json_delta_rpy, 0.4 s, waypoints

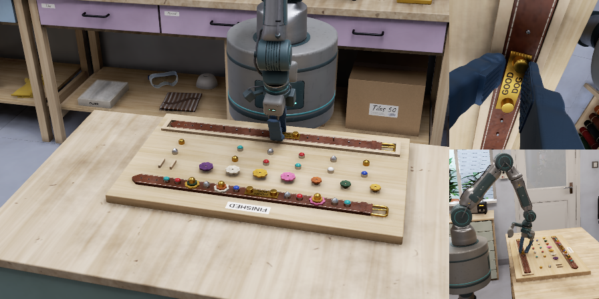R 391 10 48, -27 5 -96, -95 16 28, 22. Camera 1890 63 888, -85 -11 -51, -11 99 -3

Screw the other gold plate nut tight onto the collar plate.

{"arm": {"position": {"x": -4.6, "y": -22.8, "z": -0.4}, "rotation": {"roll": 0.0, "pitch": -0.3, "yaw": 0.1}}}
